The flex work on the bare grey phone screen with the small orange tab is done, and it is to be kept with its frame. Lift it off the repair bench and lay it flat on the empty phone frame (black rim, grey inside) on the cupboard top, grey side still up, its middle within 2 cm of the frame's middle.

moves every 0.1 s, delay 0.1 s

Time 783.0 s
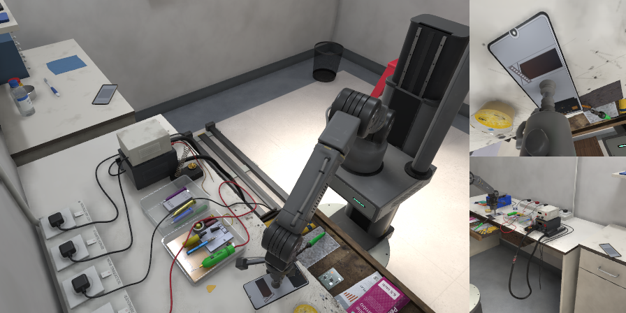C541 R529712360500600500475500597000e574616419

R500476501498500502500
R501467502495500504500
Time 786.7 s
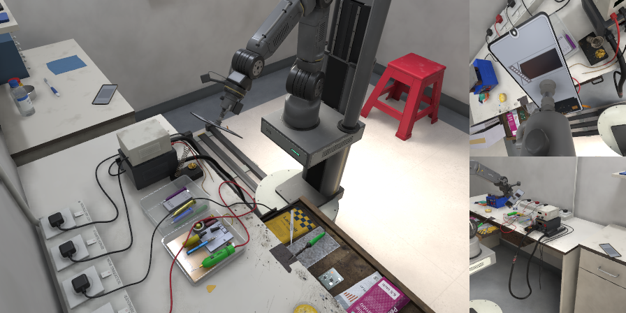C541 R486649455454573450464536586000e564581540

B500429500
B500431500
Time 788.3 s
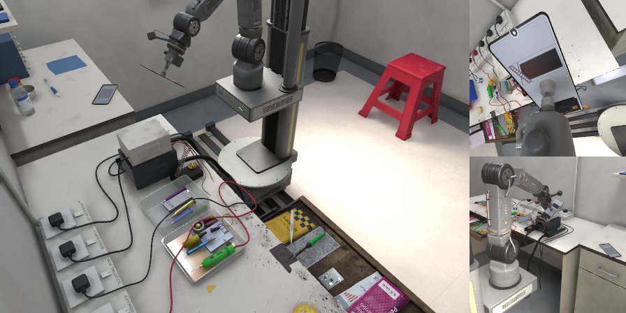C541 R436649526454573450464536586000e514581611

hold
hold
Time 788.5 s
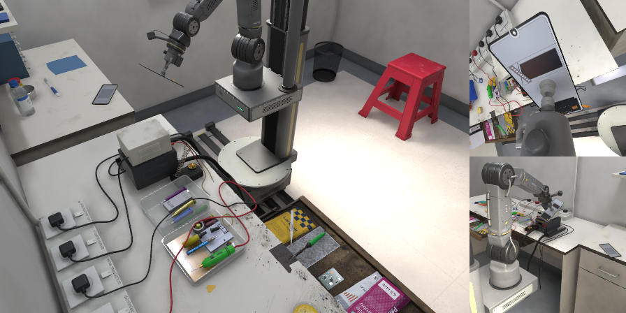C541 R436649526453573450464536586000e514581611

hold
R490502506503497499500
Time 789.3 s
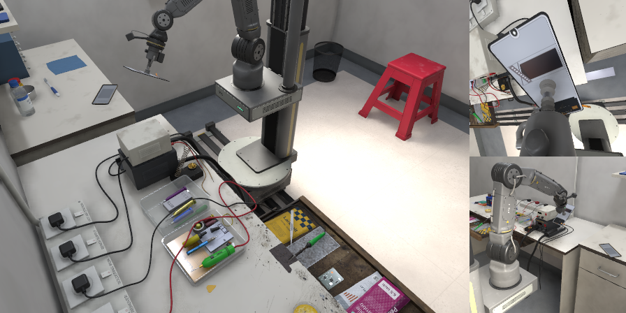C541 R417654539467583454446524581000e506582604

R459512527511486498500
R460513527511486499500
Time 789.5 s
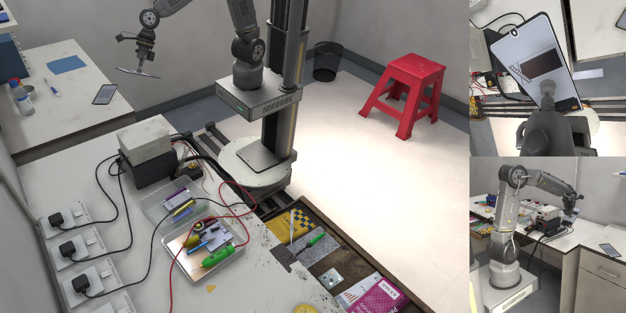C541 R408656545474587458438519576000e499584599

R460515527511486499500
R460515527510487498500
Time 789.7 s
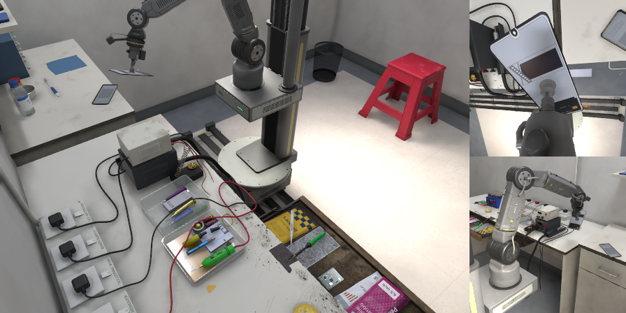C541 R399659550479590462430513570000e491587595

R460516526510487498500
R461517526511486498500
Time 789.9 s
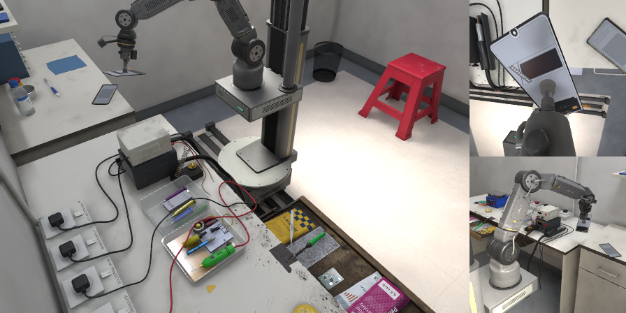C541 R390663556485593467424510564000e482591591

R462519526511486498500
R462521525510486498500
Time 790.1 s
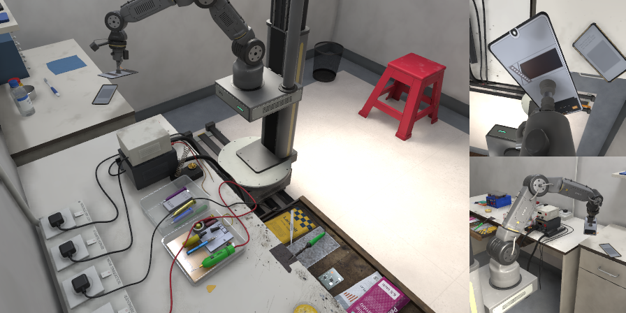C541 R382667562490596474417506555000e473596589

R463523524510486499500
R464526523511486499500
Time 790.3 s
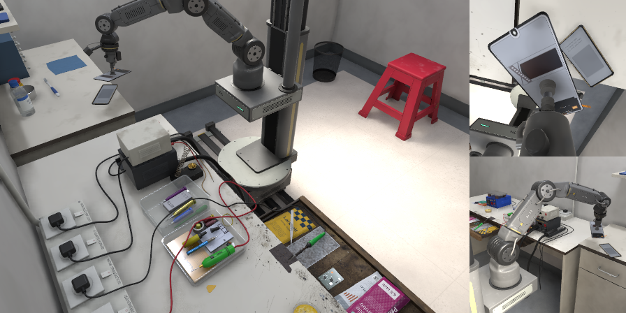C541 R374671568494598481412504546000e464603589

R466528522511487498500
R470534520510487498500
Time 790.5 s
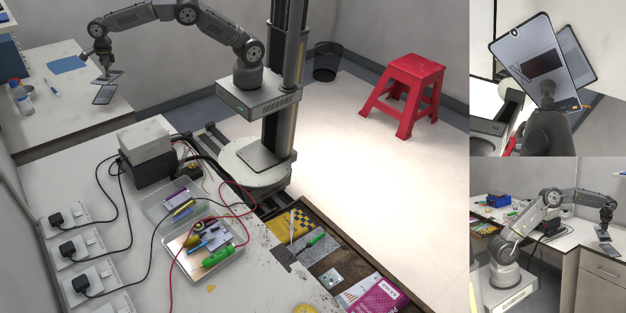C541 R366677573497599488407501537000e455612589

R475537517509487499500
R484535511507491500500
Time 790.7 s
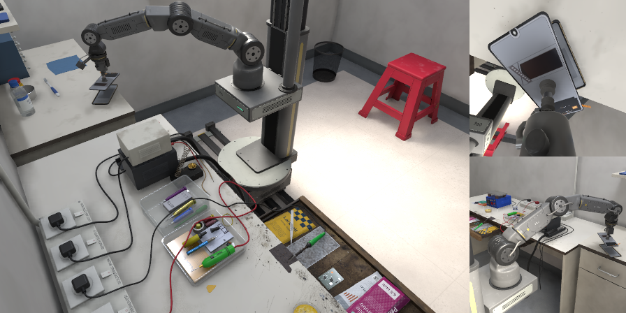C541 R360685577500600496404501527000e448622589

R492530505
R497523502
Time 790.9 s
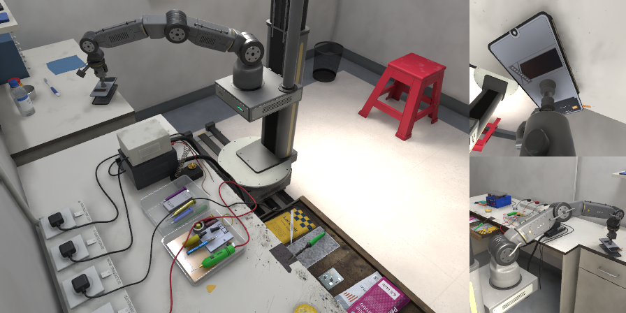C541 R357693579500600500402500522000e443630590

R499518501500500500500
R500513499
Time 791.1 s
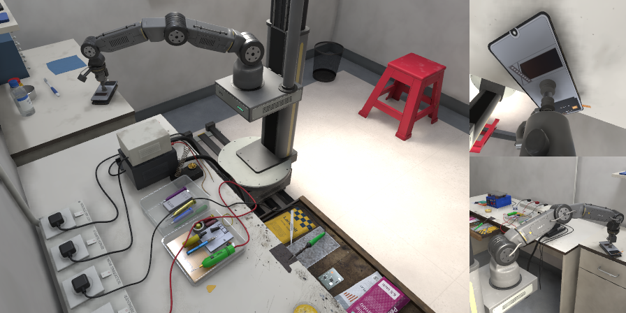C541 R356697579500600500402500522000e442633590

R500509499
hold
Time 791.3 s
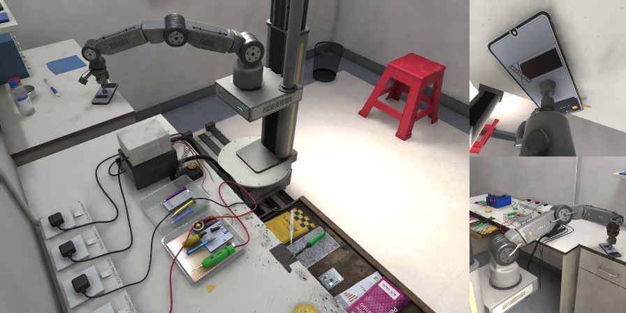C541 R356700579500600500402500522000e442634589

R500502500
hold
hold
R500502500500500500530
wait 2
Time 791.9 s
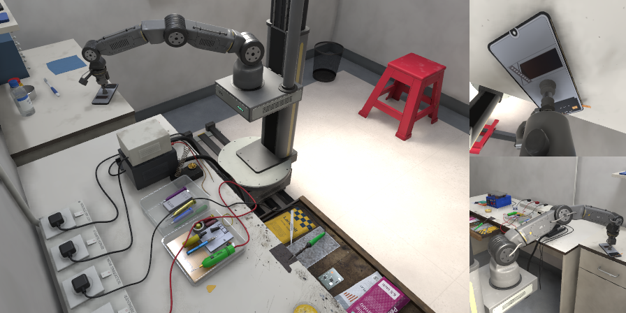C541 R356700579500600500402500522000e442634589

hold
hold
hold
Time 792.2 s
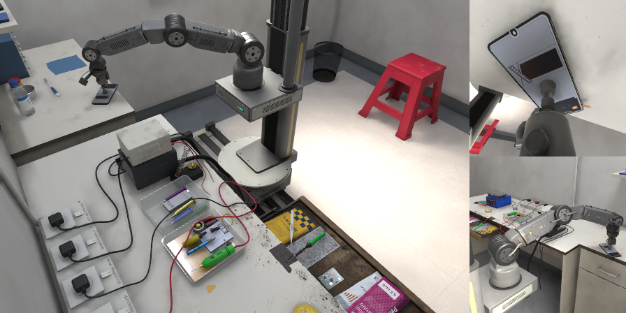C541 R356700579500600500402500522000e442634589

R500501500
hold
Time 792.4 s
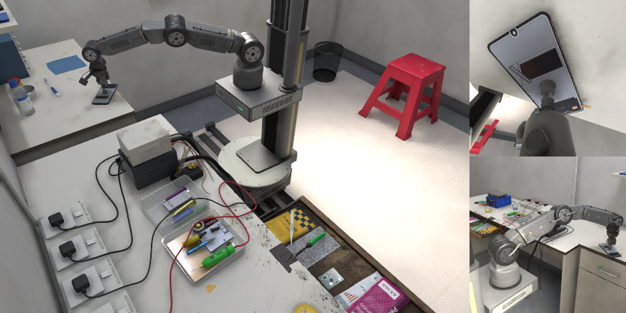C541 R356700579500600500402500522040e441634589

hold
hold
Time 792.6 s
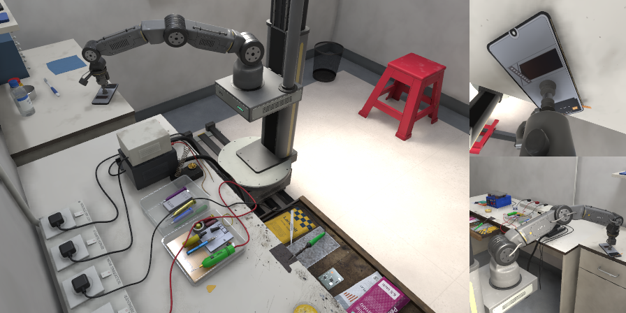C541 R356701579500600500402500522040e441634589

R500497500
R500490500
R500484500499500503500
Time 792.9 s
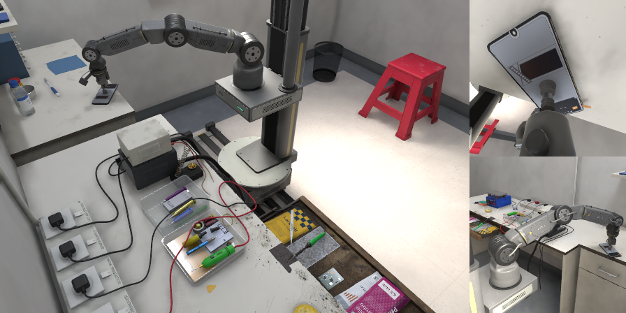C541 R356700579500600500402500522040e442634589

R502481500498500508500
R505477501498500513500e524460493
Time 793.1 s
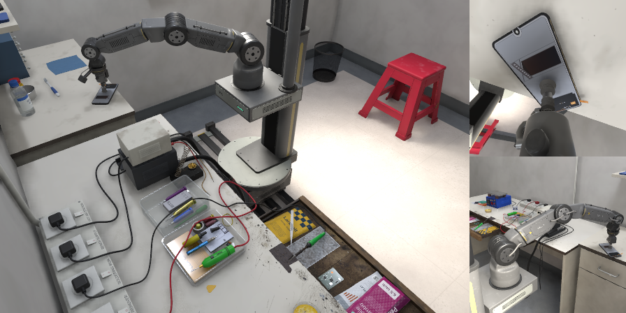C541 R356697579498600499402498522040e443631589

R510474502497500516500
R515475503496500518500
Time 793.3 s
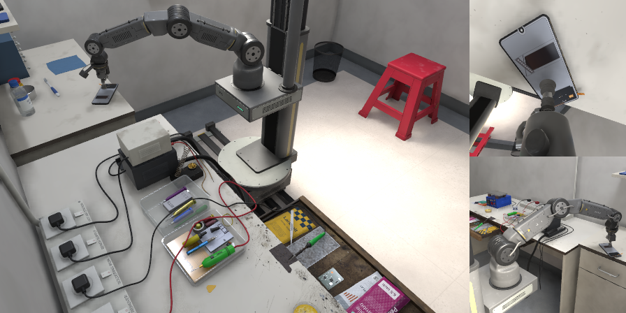C541 R357692579489599498403489522040e448623588

R519477505496500518500
R522479505497500518500
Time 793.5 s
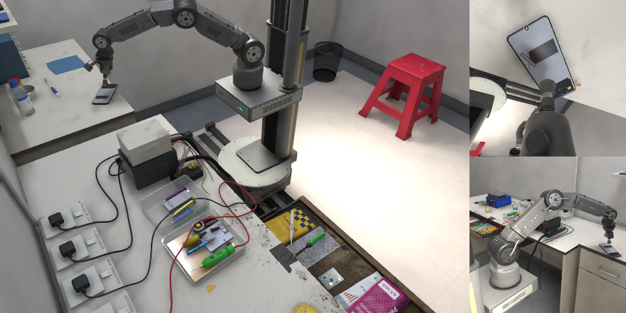C541 R360686580475597495405477523040e456612588

R525482505497500518500
R526485505496500518500
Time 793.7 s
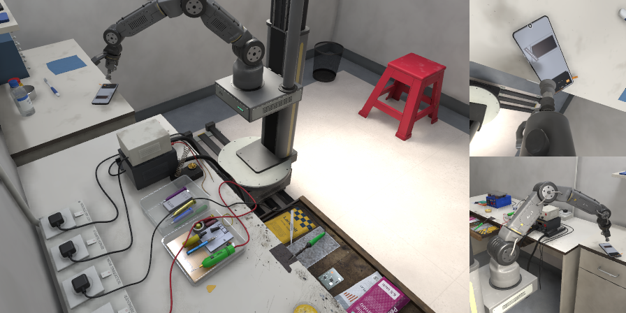C541 R365682581462592492409465523040e464603590

R527488506496500518500
R526490505497500517500
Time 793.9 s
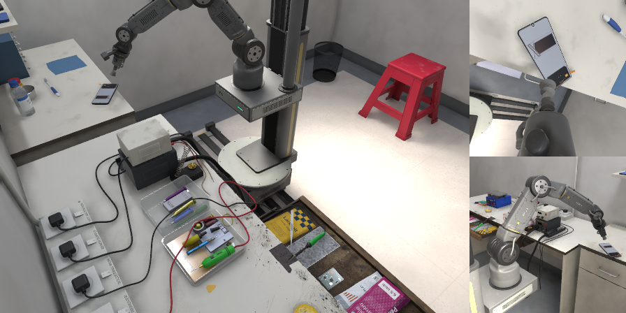C541 R371678582449586489415453525040e473595593

R523492505497500515500
R516495504498500510500
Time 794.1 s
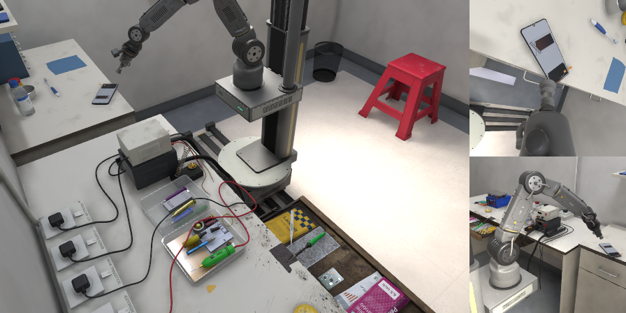C541 R377676583439578487422443526040e480590598

hold
R501500499500500501500
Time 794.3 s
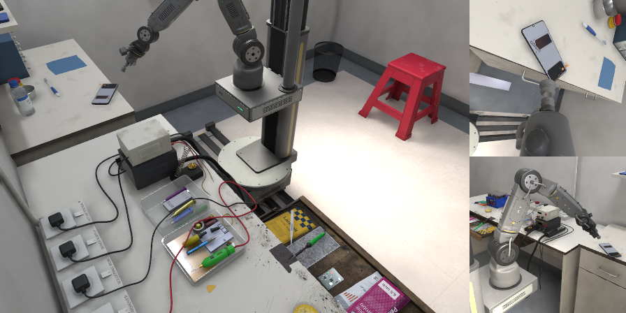C541 R381674584432572486427437527040e484588602

hold
hold
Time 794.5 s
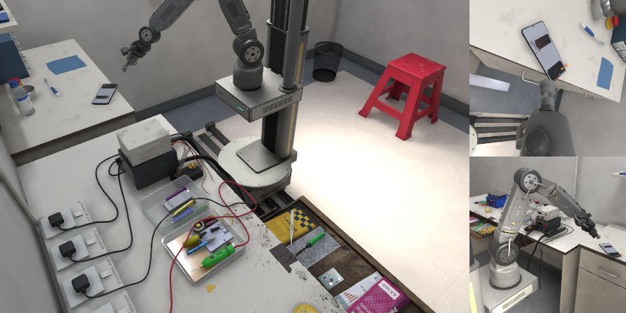C541 R381674584431571486428436527040e485588603

hold
hold
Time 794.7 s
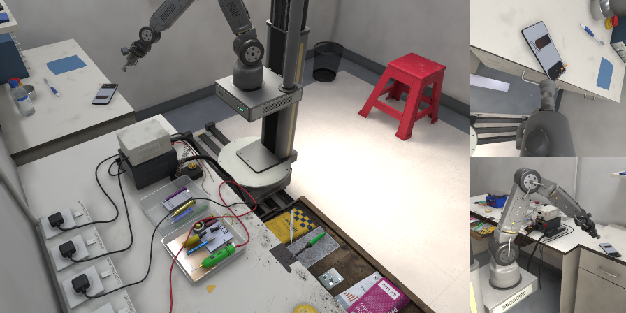C541 R381674584431571486428436527040e485588603

hold
hold
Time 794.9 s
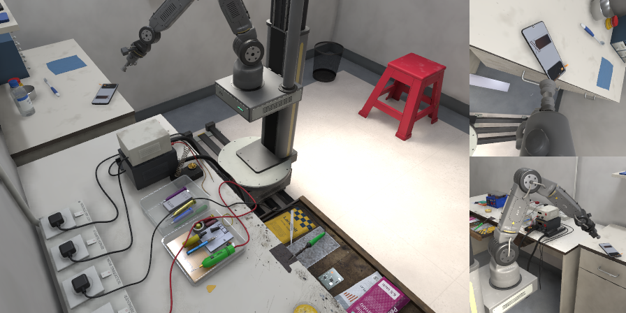C541 R381674584431571486428436527040e485588603

hold
hold
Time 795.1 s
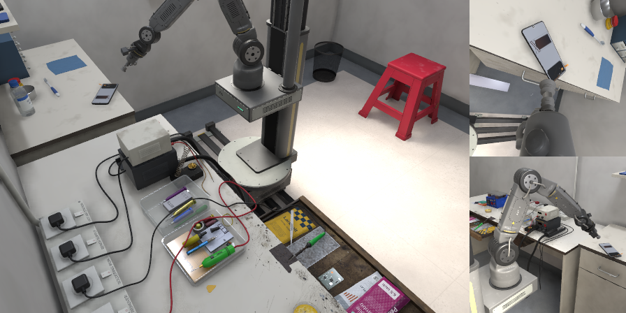C541 R381674584431571486428436527040e485588603

hold
